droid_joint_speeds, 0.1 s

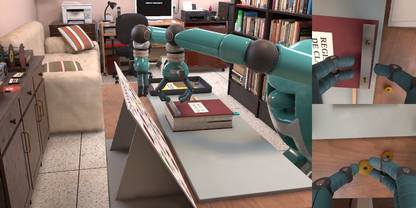R joints 118 58 -69 64 94 -101 -51, 638 -238 74, 0 -1 -100, 8 100 -1, 16, tips 0 -17 144, 12 16 146, -12 17 146. L joints 135 32 -82 64 -73 95 56, 567 -29 96, 0 1 -100, 100 -10 0, 30, tips 0 24 129, 12 -23 131, -12 -23 130. Torso joints 357. Base. Camera 932 1011 488, -26 -90 -34, -96 27 0

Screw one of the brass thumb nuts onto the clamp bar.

[0.39, -0.08, -0.26, 0.12, 0.31, -0.05, -0.91, 0.99, 0.000, 0.000, 0.000, 0.000, 0.000, 0.000, 0.000, 0.000, 0.000, 0.01, 0.68, 0.08, 0.81, 0.08, 0.06, 0.17, 0.76, 0.000, 0.000, 0.000, 0.000, 0.000, 0.000, 0.000, 0.000, 0.000, -0.011, 0.000, 0.000, 0.00]
